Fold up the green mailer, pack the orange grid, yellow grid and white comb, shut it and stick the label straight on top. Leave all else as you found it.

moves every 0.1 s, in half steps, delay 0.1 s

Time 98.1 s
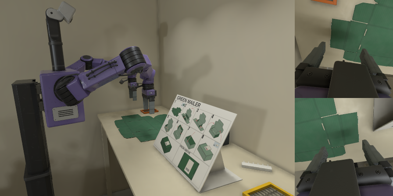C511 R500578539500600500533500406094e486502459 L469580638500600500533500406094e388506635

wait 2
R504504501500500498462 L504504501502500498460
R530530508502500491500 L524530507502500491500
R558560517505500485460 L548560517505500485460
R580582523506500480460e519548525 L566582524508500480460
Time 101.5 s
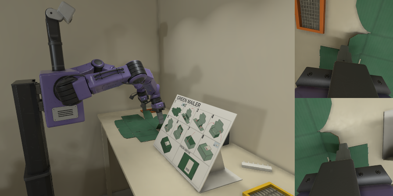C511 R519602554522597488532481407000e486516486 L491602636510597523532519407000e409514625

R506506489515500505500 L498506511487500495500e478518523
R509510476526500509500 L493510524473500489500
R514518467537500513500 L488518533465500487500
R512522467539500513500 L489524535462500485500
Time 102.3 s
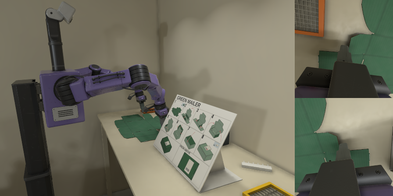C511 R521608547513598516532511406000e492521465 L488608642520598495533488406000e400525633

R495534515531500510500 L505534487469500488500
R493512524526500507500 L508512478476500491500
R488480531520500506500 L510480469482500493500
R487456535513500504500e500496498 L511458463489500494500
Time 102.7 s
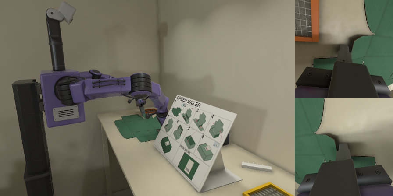C511 R521615549507594534531531410000e492528458 L489615640526594477531469410000e399533634

R483444546504500501500e500484518 L517446452496500499500
R478448562494500499500 L522448434504500501500
R474464575485500495500 L526462425513500505500e518458486
R473478581480500494500 L527480421520500506500e532458477
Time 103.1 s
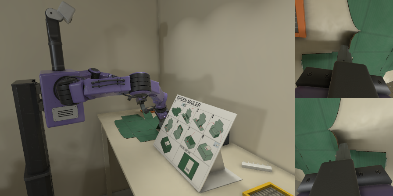C511 R518607556505592538531535411000e492526460 L492607633528592473531465412000e398529635

R473502581476500491500 L527504419524500509500e545472469
R475524576476500491500 L525526424526500509500e553480461
R478546564482500493500 L522546434520500506500e550498464
R482558551489500496500 L516558450
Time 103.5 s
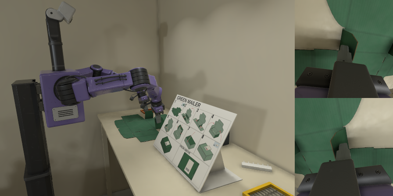C511 R514606570509596526532522408000e490523479 L496606620524596485532478408000e405523630

R490546531 L510546469
R496520511 L504518489
R506474480495500497500 L494474520504500501500
R515440450491500496500 L483438548509500504500
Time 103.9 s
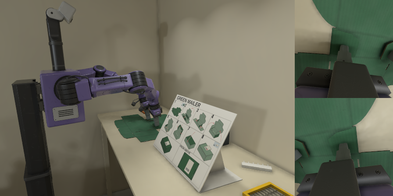C511 R512613576511597521532517407000e487528489 L499614614522597490533483407000e410525626

R526430417487500495500e514446438 L469430580513500505500
R524442393483500497500e515452424 L454440597516500509500
R499462382479500508500 L426462590514502518500
R464478381477498517500 L400478569508502529500
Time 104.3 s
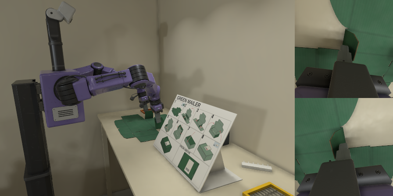C511 R515604565513598515533510406000e489520480 L494604625520598496533490406000e405519629

R431492389476498523500e505470432 L378492543504502532500e440476528
R409500400480498520500e502474436 L368500524502500528500e429478533
R395508413487500515500e498476441 L366508504502500518500e413482536
R387514425e496476448 L367514490e403486536
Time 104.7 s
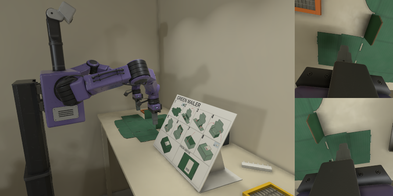C511 R507601546504600503533502406000e490514468 L476601634504600500533499406000e396514634

R383520436e495480454 L369520477e394494533
R384524440e495484464 L370524473e393502527
R385538447e498494482 L377538467e400514522
R393546456e500502498 L391548465e416522517
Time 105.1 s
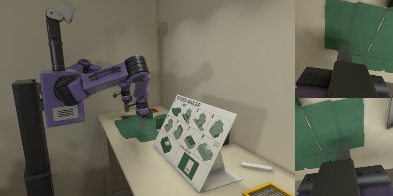C511 R488604534501600501533500405000e489510460 L454604632501600501533500406000e378513640

R423538473e502506508 L425540472e445520509
hold
hold
R500504498
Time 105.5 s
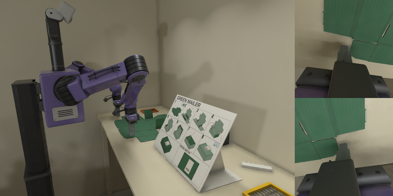C511 R474610529501600500533500405000e489510459 L439610627501600501533500406000e367516642

R500502498
hold
R498512502 L499514496
R497536505 L500536492
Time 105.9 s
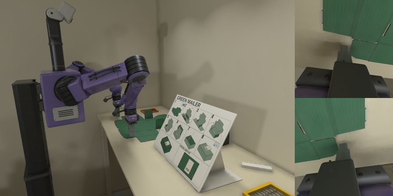C511 R473611528500600500533500405000e489510459 L439611627500600500533500406000e367516642

R496546511498500500500 L503546485
R493534518 L508534480
R494516520e503516526 L506516480
R495506515
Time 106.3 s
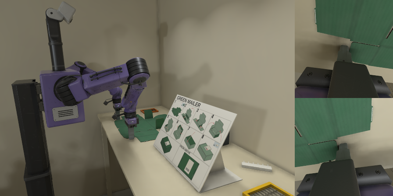C511 R473616530500600499533499406000e490513464 L440616625500600501533501406000e371516642

R498498511 L502498491
R498482509 L503484493
R498464511498500498500 L504466489502500502500e495488497
R493446518493500497500 L507448482509500504500e503478495
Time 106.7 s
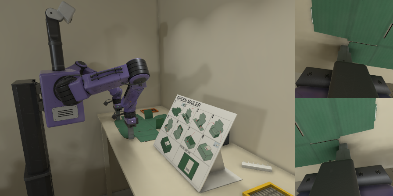C511 R472616531500600499533499405000e490513465 L440616624500600501533501406000e372516641

R491442524484500493500 L507440472516500507500e524462487
R488442533476500491500 L509442465524500509500
R490456533476500491500 L510456467522500510500
R493474526485500495500 L508478478515500505500
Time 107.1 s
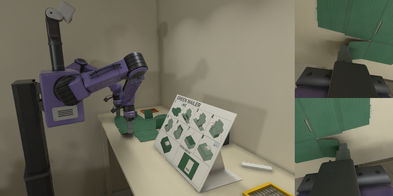C511 R471607534504599489532489406000e487506472 L441606621496599511533511406000e375510639

R497492515
hold
hold
hold
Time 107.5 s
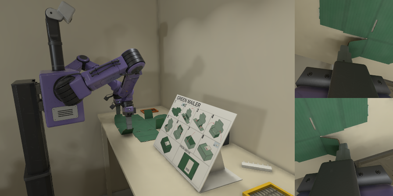C511 R470603536506598482532481407000e485504478 L442603619494598518532519407000e379506637

R507506493515498505500 L497506507487500496500
R510510480528498509500e522520414 L494508520478500492500
R513518471537500511500e527536382 L491512528469500490500
R512524469539500513500e522544377 L492512530469500490500
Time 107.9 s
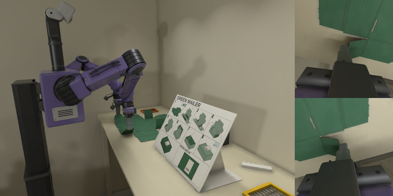C511 R471604535504599488533488406000e486505473 L441604620495599513533514407000e376508638

R509534472539500513500e514552387 L491520524469500490500
R506544480537500513500e509558400 L490530520469500490500
R500550492537500513500e505566411 L493538516469500488500
R499550504537500513500 L496542511469500488500
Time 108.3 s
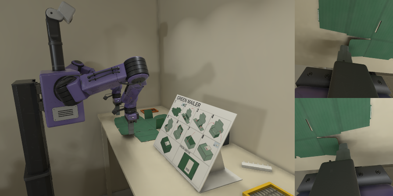C511 R473609530496599511533511406000e490513453 L440607624502600495533495406000e365515642

R493534516533500510500 L500542502469500490500
R493512524524500507500 L503540493471500489500
R490480531518500507500 L507526484476500491500
R487460539513500505500 L508508478478500492500
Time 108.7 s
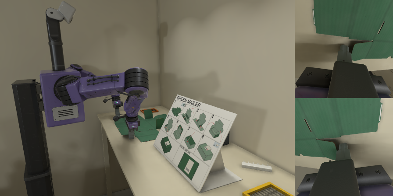C511 R472615532490595529531531410000e490522444 L440614625508597477532476408000e361522643

R484446550504500501500 L511480471482500493500
R479448559495500497500 L513458463487500496500
R476462572487500495500e508464602 L518448447496500499500e499488496
R473480579480500494500e502468624 L522450438506500501500e516478497
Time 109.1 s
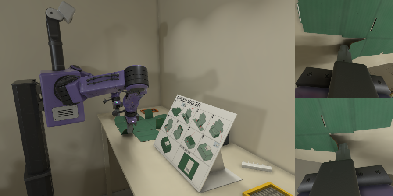C511 R469608540489594533531535412000e490518448 L441612621512593466531464412000e360523643

R473502581476500493500e495480640 L526462427515500505500e540468496
R475524576476500493500e487494641 L527478421520500506500e566456491
R478546564482500493500e487514617 L527502419524500509500e591454484
R481556549e489528586 L525526424524500509500
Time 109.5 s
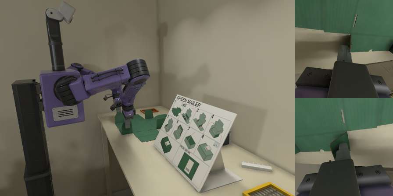C511 R465607553493598520532522408000e490514470 L445605609510596472531471410000e366518642

R489542529498500498500e493524548 L522546434518500507500
R496518509e498514519 L516556448
R507476482498500498500e501482484 L510544467
R514442456491500498500e500458459 L502518489502500500500
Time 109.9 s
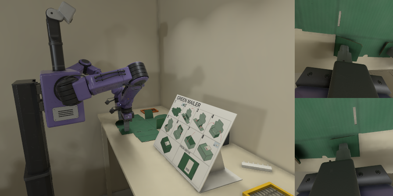C511 R463614559494599516532517407000e488518481 L449612598505599484533483407000e382513639

R526432425487500495500e500446437 L492474520504500501500
R536444403485500495500e500452420 L482440551511500502500
R553464396485500495500e501468412 L473430581513500504500
R567480399487500496500e500484410 L470442604515500505500
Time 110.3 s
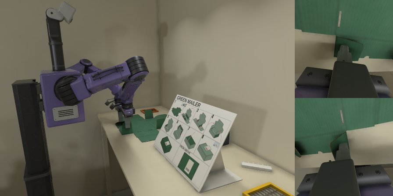C511 R467605549497599510533511406000e489510472 L448610600505599486533485407000e381512639

R579492407487500496500e501498412 L480466622516500507500
R588500411489500494500 L498484631513500505500
R594508418493500487500 L511496635511500506500
R597516424500500478500e492508430 L519504635511500506500
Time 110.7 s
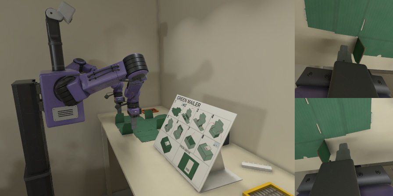C511 R479602533499600504533504406000e489509457 L445602618502600494533494406000e371511640

R590524439504500469500e494512438 L528516629509500504500
R582528451509500464500 L537528623
R576528460512500459500 L548540617
R569528466513500461500 L550544608e560538496
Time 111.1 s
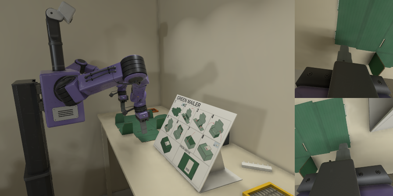C511 R494606522514599505533500406000e488510446 L449605640500600499533499406000e374513640

R549518478509500472500 L538534576e546534497
R526510487505500485500 L520518541
hold
hold
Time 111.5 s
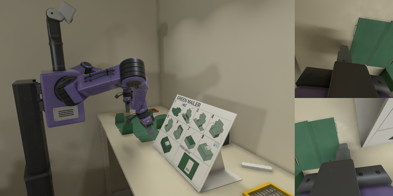C511 R504609518531594511533500406000e487513440 L456610654499600499533499406000e382518640

hold
L500502500502500500500
hold
hold
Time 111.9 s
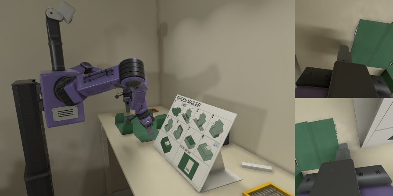C511 R504609517532594511533500406000e487513440 L456611655500600500533500406000e382518640

hold
R505524503 L500522492
R510544508500498500500 L505544483500498500500
R509544515 L507544476
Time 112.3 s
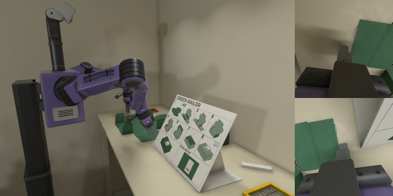C511 R504610517532594511533500406000e487513440 L456611654500600500533500406000e383518640

R502526518 L510526478
R497508515 L507508482
R502500498 L498504500500500500510
L500502502500500500505
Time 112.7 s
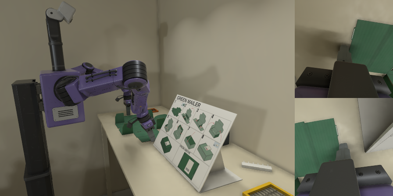C511 R505615519532594511534500406000e489515445 L457616652500600500534500406000e385520639

R503500493
hold
hold
R499500504 L504502489
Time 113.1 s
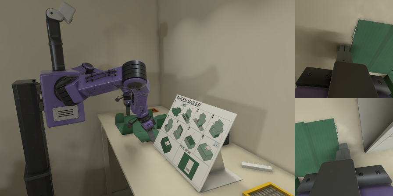C511 R505615519532594511534500406000e488515444 L457616652500600500534500406000e385520639

R498502509 L507504484
R498502511 L507504484
R499498506 L506500489
R499482506 L505484493
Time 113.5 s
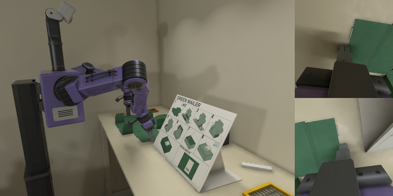C511 R504615520532594511534500406000e489515445 L457616651500600501534501406000e386519639

R498462511500500498500 L506462489
R494442520491500496500 L506442480509500502500
R490432531480500492500e495450558 L511432471520500506500
R486434542469500488500e495446597 L515436460531500512500
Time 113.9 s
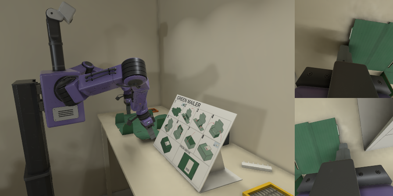C511 R504610520533594509534497406000e488512446 L458611650499600503534503406000e385516639

R485444546465500487500 L518446456535500513500
R487464539474500491500 L515464464526500509500e535462473
hold
R498496513
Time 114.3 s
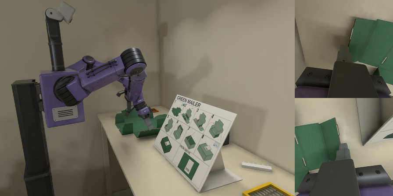C511 R502600526539592491533477408000e487503462 L460601644492597521533523409000e391507633

hold
hold
hold
R506506491513500504500 L497508507487500495500
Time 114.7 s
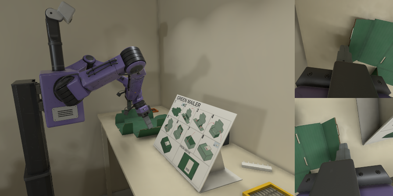C511 R502599527540591489533475409000e486502464 L460600643492597523533525409000e392506633

R510510478526500509500 L493510518474500491500
R514512467535500513500 L491514528465500489500
R511514463539500513500 L490514531463500487500
R511524461539500513500e489556374 L488524533462500485500
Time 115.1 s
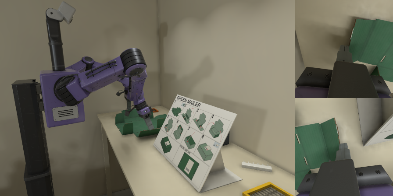C511 R503601524536593500533487407000e487504453 L459602646495599512534513407000e387509636

R511542463537500513500e485568383 L486540533462500485500
R507564476537500513500 L491562524462500485500
R504576491537500513500 L496576511465500487500
R497560507529500511500 L503562493471500489500
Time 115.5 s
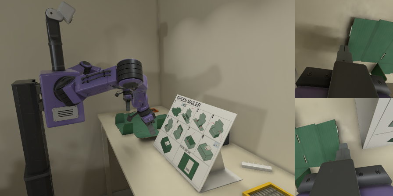C511 R505607518529593521533511406000e485515434 L457608650503599490534489406000e381518640

R494532520522500508500 L508532480480500492500
R491500524515500505500 L509498474486500493500
R490476522513500504500 L507474474489500494500
R487448529515500505500 L510448469485500495500
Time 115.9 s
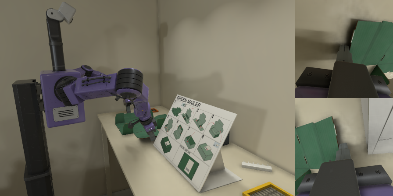C511 R504614521524591534532526409000e484521430 L458615649509597476533474409000e381524641

R484428540518500507500 L514430458483500495500e484488503
R482418551515500505500 L518422447483500495500
R480420555511500504500e500474512 L519420443
R478426564504500501500 L522426436
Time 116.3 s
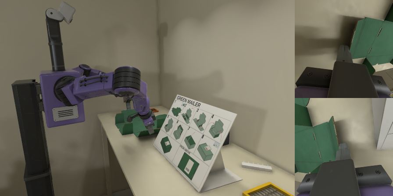C511 R502604526521588542531535412000e483518428 L460605643512594468532466412000e378522641

R475434570500498500500 L525434430500502500500
R473444577493498497500 L528446425505500503500
R471456581491500496500 L529456421509500504500
R470468586487500495500e515456607 L530468416511500504500
